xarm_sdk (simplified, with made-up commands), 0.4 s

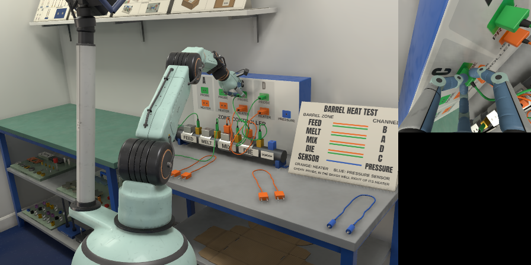R 763 267 1062, 76 1 -65, -65 -1 -76, 10, tips 0 -1 142, 17 8 145, -17 8 145. Base. Camera -674 -780 1443, 70 64 -30, 66 -75 -7
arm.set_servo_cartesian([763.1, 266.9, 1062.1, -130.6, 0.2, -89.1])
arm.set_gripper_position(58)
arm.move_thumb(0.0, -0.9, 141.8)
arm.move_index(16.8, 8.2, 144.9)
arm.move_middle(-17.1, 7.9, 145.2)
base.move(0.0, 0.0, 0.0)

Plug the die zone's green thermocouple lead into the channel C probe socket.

arm.set_servo_cartesian([762.5, 266.9, 1060.1, -130.6, 0.0, -89.1])
arm.set_gripper_position(0)
arm.move_thumb(0.0, 9.1, 134.8)
arm.move_index(-7.2, -2.9, 131.9)
arm.move_middle(7.4, -3.0, 131.1)
base.move(-0.2, 0.0, 0.0)
